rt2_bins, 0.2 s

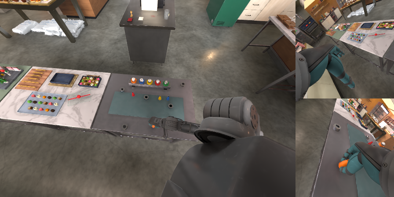R 243 -236 23, -1 0 -100, 100 3 -1, 17, tips 16 29 124, 24 61 125, 6 62 125, -10 40 61. L 553 292 437, 0 0 -100, -100 0 0, 96, tips 15 12 123, 21 -106 124, 4 -106 125, -12 -107 122. Base. Head -60 62. Camera 192 -56 819, 24 -41 -88, -86 -50 0

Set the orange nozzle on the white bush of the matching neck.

0 145 115 141 128 127 127 249 128 128 128 128 128 128 128 128 128 128 128 127 128 128 128 128 128 128 0 128 128 128 128 128 128 128 128 128 128 128 128 128 128 128 128 128
